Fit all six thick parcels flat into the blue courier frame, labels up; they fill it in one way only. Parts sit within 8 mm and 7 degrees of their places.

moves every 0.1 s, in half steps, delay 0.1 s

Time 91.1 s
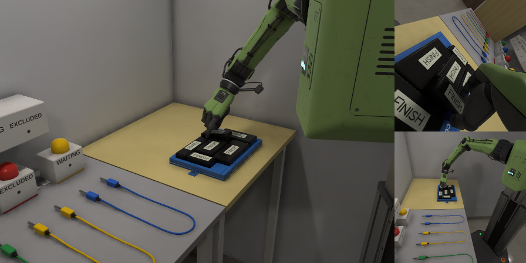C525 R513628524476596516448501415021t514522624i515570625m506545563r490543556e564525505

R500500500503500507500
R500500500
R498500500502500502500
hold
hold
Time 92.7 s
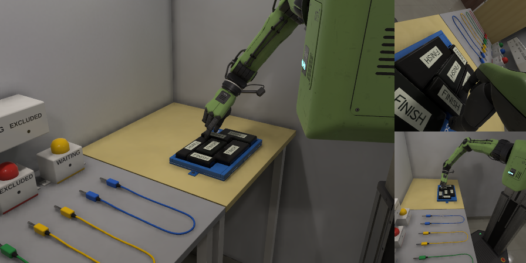C525 R513628524471594516448499415029t514517624i515576626m506545564r490543556e567527505

Rm500500506r500499506
Rm500500505r500500504
Rr500500503
R500498500498500500500t501498500i501502500
R500492500496500501500
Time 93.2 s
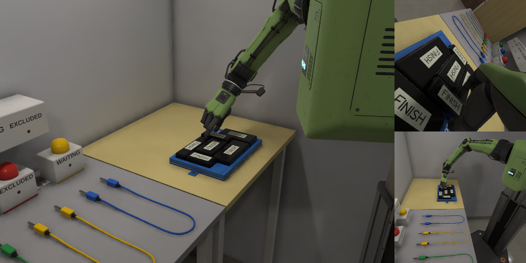C525 R513628524471594516448499415032t514515624i515579626m506543574r490541565e567527505

R500486500491500502500i500502500
R502476500487498504500t500499500
R502464502483494503500
R500450500480490500500
R501440496478486500500
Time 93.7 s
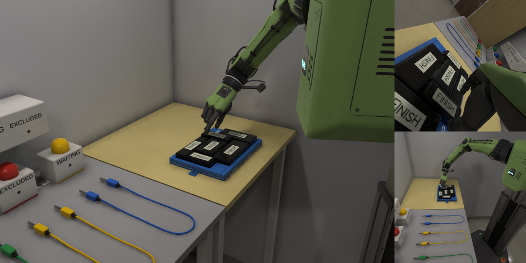C525 R513623524469595507449490414035t515513624i515581626m506543574r490541566e567527505

R504436491476482499500
R507436485474482497500
R505442485476484497500
R505450485480486498500
R504460489484490497500
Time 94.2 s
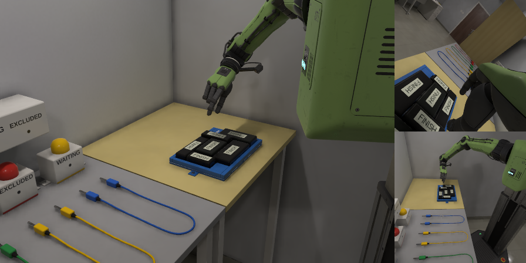C525 R514607521471594482462472412035t515513624i515581626m506543574r490541566e562523506

R502470492488492498500
R501484494
hold
hold
hold
hold
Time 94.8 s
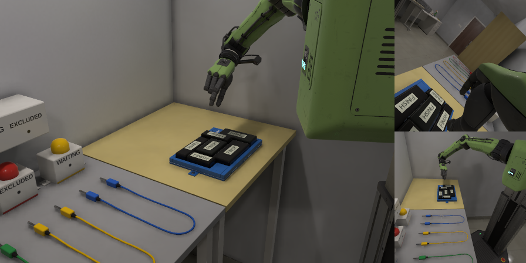C525 R515601519474593473467465413035t515513624i515581626m506543574r490541566e560522506

hold
R498500498
hold
hold
hold
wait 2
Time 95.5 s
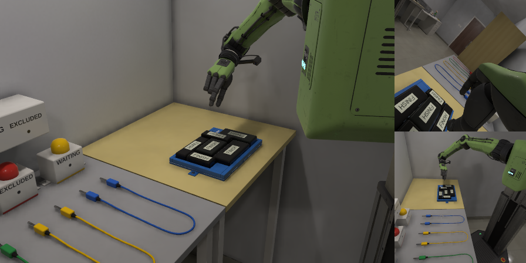C525 R515601519474593473467465413035t515513624i515581626m506543574r490541566e560522506

hold
hold
hold
hold
hold
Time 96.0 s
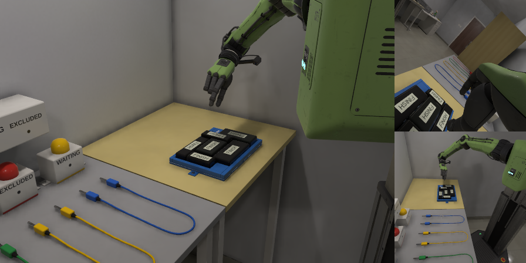C525 R515601519474593473467465413035t515513624i515581626m506543574r490541566e560522506

done
